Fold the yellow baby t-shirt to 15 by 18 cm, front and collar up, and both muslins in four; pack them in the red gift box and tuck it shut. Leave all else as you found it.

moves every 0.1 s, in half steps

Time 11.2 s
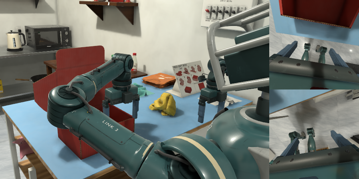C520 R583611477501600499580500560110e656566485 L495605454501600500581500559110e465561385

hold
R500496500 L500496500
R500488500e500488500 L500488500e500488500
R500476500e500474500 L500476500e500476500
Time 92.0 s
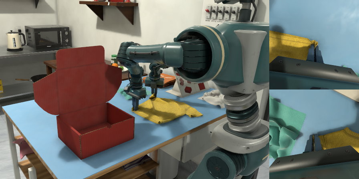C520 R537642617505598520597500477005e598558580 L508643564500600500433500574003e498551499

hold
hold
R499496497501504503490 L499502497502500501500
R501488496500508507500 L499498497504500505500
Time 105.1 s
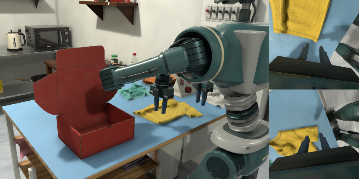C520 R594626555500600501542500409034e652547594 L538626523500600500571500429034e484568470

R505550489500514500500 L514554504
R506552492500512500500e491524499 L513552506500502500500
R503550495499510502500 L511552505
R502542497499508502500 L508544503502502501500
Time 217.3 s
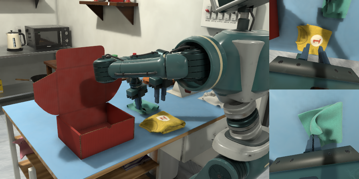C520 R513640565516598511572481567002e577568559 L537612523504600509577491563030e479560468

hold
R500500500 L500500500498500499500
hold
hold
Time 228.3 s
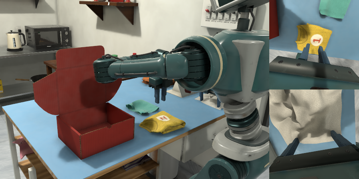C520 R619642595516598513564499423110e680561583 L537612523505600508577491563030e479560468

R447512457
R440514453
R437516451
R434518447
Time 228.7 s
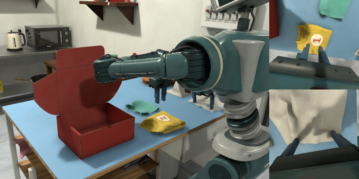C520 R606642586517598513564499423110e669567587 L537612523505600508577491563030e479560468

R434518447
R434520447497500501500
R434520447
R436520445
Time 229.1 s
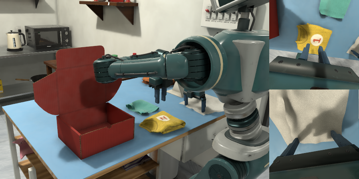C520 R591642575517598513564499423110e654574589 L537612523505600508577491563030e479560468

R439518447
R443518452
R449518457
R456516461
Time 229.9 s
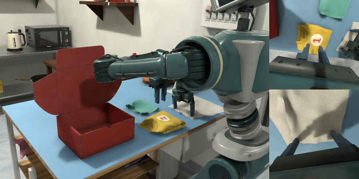C520 R575642563516598513564500423110e633581587 L537612523505600508577491563030e479560468

hold
hold
R502496497497500501490 L502500501500500500506
R505476496496500499490 L505500503
R509456501496494499490 L509500504
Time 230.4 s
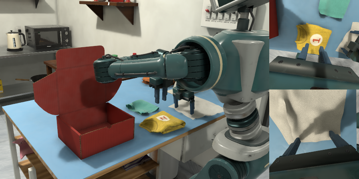C520 R575639563516598511565498424098e634580588 L538612524505600508577491563036e479560468

R516448506496484499460 L514500504
R528452512494476501460 L517502507498500499500
R538460515493470500460 L521502509
R547468519493466500460 L522504510498500499500
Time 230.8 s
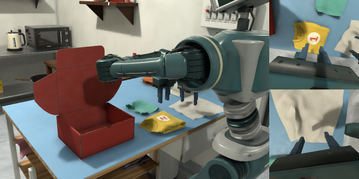C520 R581630565514598510576495436069e641573591 L541612525506600507577491563036e480561472

R552474523493466500467 L524504511498500499500
R555480522493468500500 L524504514497500498500
R553488521493468500500 L526504515
R549494516493466500500 L527504513498500499500
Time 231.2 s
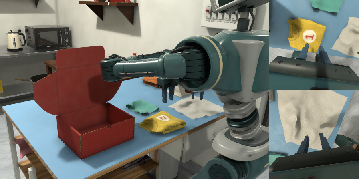C520 R593625570511599507590493457036e657567591 L547613528507600505577491564036e483562479

R546498514494466501500 L527506513497500501500
R543502514494466501500 L528506516
R542502513494466501500 L531508518498500499500
R543500512494466501500 L533508519498500499500e523500534
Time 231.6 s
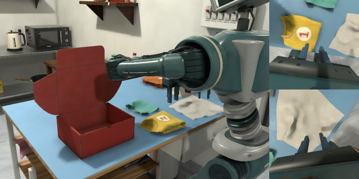C520 R603625572508600505598493483036e670562588 L553614531507600503577493564036e488563486

R544500510493468500500 L533510519497500501500
R544502510493468500500 L533510519
R544502510494466501500 L536512519498500499500
R545500508494466501500 L536514519498500499500
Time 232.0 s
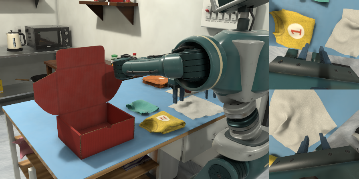C520 R612625574506600502599494509036e682557582 L561617535507600501577494564036e494564494

R545500508494466501500 L536514519497500501500
R547500509494466501500 L536516519497500501500
R548502508494466501500 L534518518498500499500
R550508507493466503500 L535524516497500498500
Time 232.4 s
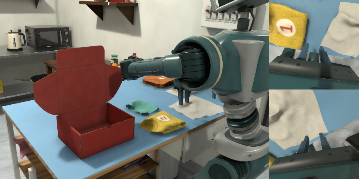C520 R623625576505600499594496534036e692551575 L569620539507600499577495564036e501567500

R550516507493468503500 L535530516
R553526507494468506500 L537538517496502499500
R553534504494468506500 L536542514
R545532504495474504500 L529536510498500499500
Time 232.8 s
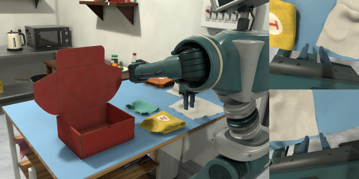C520 R635631577501600494581503558036e700546566 L578629543507600496577497564036e509571505

R532524502496480502500 L519526508
R516512501 L509514504
L504504501500500500500
R500500500500500500500
L499500502
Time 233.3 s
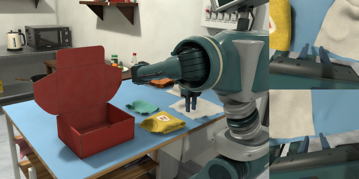C520 R638634577500600493577505564036e702544564 L580632544508600495577497564036e512573506

hold
hold
R500506500500502500500 L500506500500502500500
R500512500500504500500 L501514498500504500500
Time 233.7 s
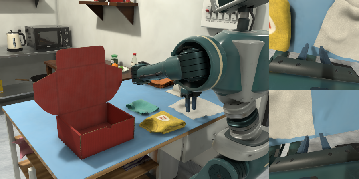C520 R638634577500600493577505563036e702544564 L580632544508600496577497564036e512574506

R502518501501506498500 L504522498500506500500
R502522501501508498500 L504528498502508501500e504504501
R503524499502508501500 L504530498502510501500
R503524499502508501500 L504528498501508498500
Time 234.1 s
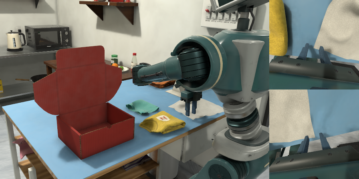C520 R639639577500600493581504559036e701545566 L581638544507600496581497559036e513575506

R502518501500508500500 L504522498501506498500
R500514500 L502516501502506501500
R500508500501502498500 L502508501
hold
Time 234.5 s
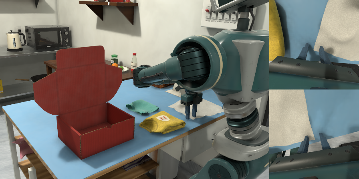C520 R639642578500600493583503556036e700547567 L581642543507600496583496556036e514577506

hold
R500500500 L500502500
R500506500 L500508500
R500512500 L500512500
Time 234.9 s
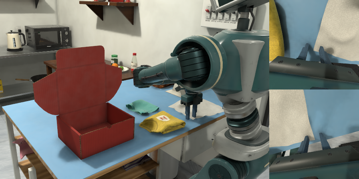C520 R639642578501600494583503556036e700547567 L581642543507600496583496556036e514577505

R500510500 L500510500
R500510500 L500510500
hold
R500508500 L500508500
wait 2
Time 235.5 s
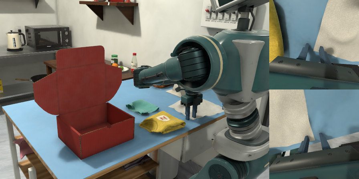C520 R639643578500600494583503556036e699547567 L581643543507600497583496555036e514577505

R499506497500500500464 L502508501498500499464
R493506493 L508508506
R489506491498500499500 L513506509
R488506492 L512506508
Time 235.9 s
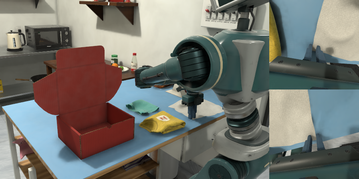C520 R637643576500600494583504556013e699547568 L583643545507600497583496555011e516578506

R492506494 L508506506
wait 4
R501506498
hold
hold
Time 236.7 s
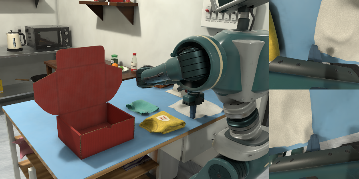C520 R636643576500600494583503556000e698548569 L584643545507600496583496555000e517578507

R499496497501500496500 L502496501498500503500
R499486497503500492500 L502488501496500507500
R498488499 L502488501
hold
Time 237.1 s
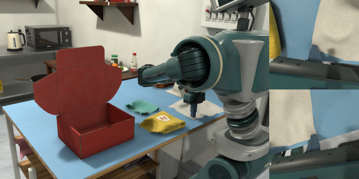C520 R636641575504600496583500556000e698549569 L584641545504600494583500555000e519577508

hold
L500500500
R500500500500500500533 L502500501500500500533
R497498498 L505500503
R492498494 L507498507
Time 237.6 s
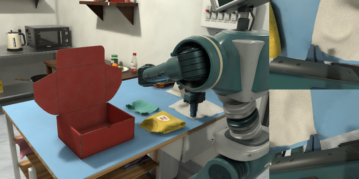C520 R636640575504600495583500556006e698549569 L585641546504600494583500555010e519576509

R489500495 L507498507498498499500
R492500494 L508498506
R495498497
L502500501
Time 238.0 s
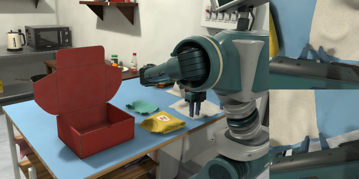C520 R634640574504600496583499556033e697549570 L586640547504600494583500556033e521576510

R498500499501502503500
hold
R501502498500500500500
R502500501
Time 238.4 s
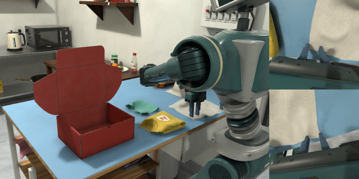C520 R634640574503600496583500555033e697549570 L586640547505600494583500556033e521576509

hold
R500502500 L500502500
R500512500 L501512498
R500520500 L502520497
R500518500 L501518498
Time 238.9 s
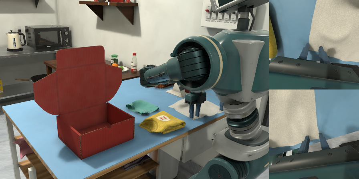C520 R634642574503600496583500555033e697550571 L587643547505600494583500556033e521578509

R500510500 L500512500
R501510498
L501510498
L501508498
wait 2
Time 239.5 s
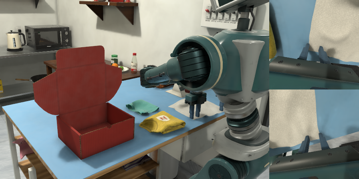C520 R634643574502600496583500555033e697550571 L587643547504600495583499556033e521578509

R500508500498500499490 L500508500500500500490
R500506500498500499490 L500508500500500500490
R502506501499500497490 L498506499498500499490
L498506499498500499490
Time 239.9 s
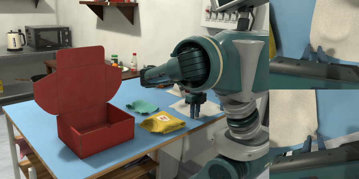C520 R633643574503600496583500555019e696550571 L587643547505600495583499556024e521578509

R503506499498500499497 L500506500498500499490
hold
R503506502
hold
hold
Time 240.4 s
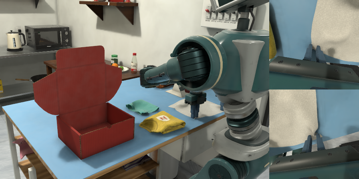C520 R633643574503600496583500555016e696550571 L587643547505600495583499556014e521578509

L500506500499500502503
hold
hold
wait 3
R504506501500500500492 L498506499498500499491
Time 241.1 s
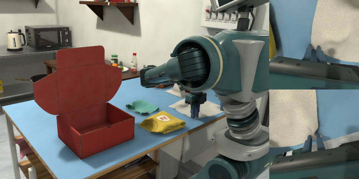C520 R633643574503600496583500555016e696550571 L587643547504600495583500556017e522578509

R504506501500500500492 L498506499498500499491
R502506501501500498493 L498508499500500500491
R502506501499500497494
R502506501498500499494 L498506499
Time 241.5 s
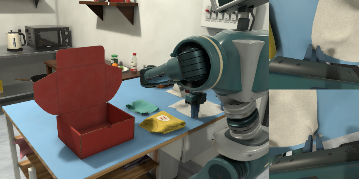C520 R633643574503600496583500555012e696550571 L587643547505600495583499556010e521578509

R502508501500500500494 L498506499497500501495
R502506501
L500508500500500500500
R502506501498500499500
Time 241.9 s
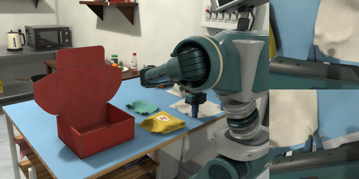C520 R633643574502600496583500555012e696550571 L587643547504600494583500556002e521578509

L498506499
hold
hold
hold
hold
hold
L500508500
hold
hold
L498506499
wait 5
L500508500
hold
hold
L498506499
R502508501
hold
R502506501
hold
L500508500
hold
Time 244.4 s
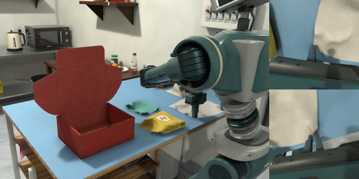C520 R633643574503600496583500555012e696550571 L587643547505600495583499556002e521578509

L498506499
hold
hold
hold
hold
hold
L500508500
hold
hold
L498506499
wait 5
L498508499
hold
hold
L498506499
hold
hold
hold
L500508500
hold
hold
R502496501 L498496499
R502484501 L497484501497502501500
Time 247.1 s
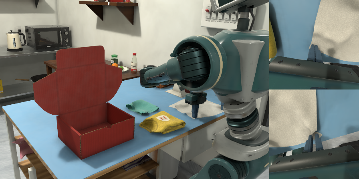C520 R633641574503600496583500555007e697550571 L587642547504600494583500556001e521578509

R501476503499500497495 L499474502
R499480502 L500478500
R499490502 L499490502
L499498502
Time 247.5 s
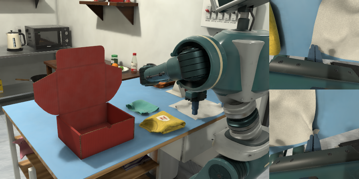C520 R633638574504600495583499555002e697549570 L586638547504600494583500555001e521576510

hold
R500500500 L500500500500500500532
L500500500502502501500
L501502498505504503500
